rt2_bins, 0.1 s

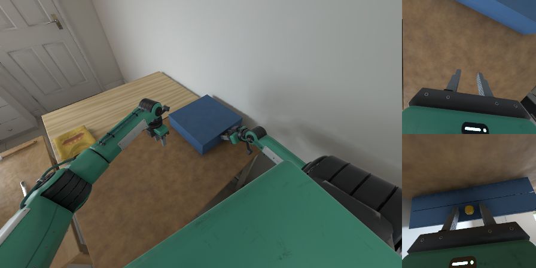R 541 -469 851, 76 13 -64, -17 98 0, 51. L 643 -124 909, 0 0 -100, -93 -36 0, 40. Base. Head -31 49. Camera 122 -44 1519, 56 -34 -75, -52 -85 0

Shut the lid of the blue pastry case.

0 125 127 130 128 128 128 45 126 129 130 128 128 128 118 128 128 128 128 128
